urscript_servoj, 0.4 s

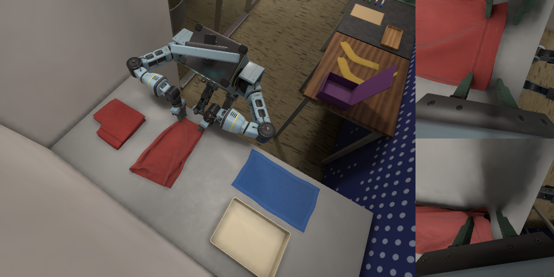R joints 123 30 -91 122 -96 70 -8, 417 -18 803, 4 33 -94, -98 -15 -10, 50. L joints 120 50 -87 136 80 -74 4, 404 124 808, 15 -29 -95, -98 -14 -11, 50. Torso joints 281. Base. Camera 903 466 1907, -37 -21 -90, -56 82 4
servoj([2.1499, 0.5289, -1.5913, 2.1275, -1.6671, 1.2231, -0.1330]) # right
rq_move(139) # right
servoj([2.0983, 0.8756, -1.5226, 2.3735, 1.3906, -1.2954, 0.0636]) # left
rq_move(139) # left
set_torso([0.281])
set_base([0.000, 0.000, 0.0000])

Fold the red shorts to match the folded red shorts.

servoj([2.1444, 0.5254, -1.5952, 2.1235, -1.6743, 1.2203, -0.1324]) # right
servoj([2.0909, 0.8706, -1.5271, 2.3687, 1.3800, -1.2920, 0.0643]) # left
set_base([0.000, 0.000, -0.0001])
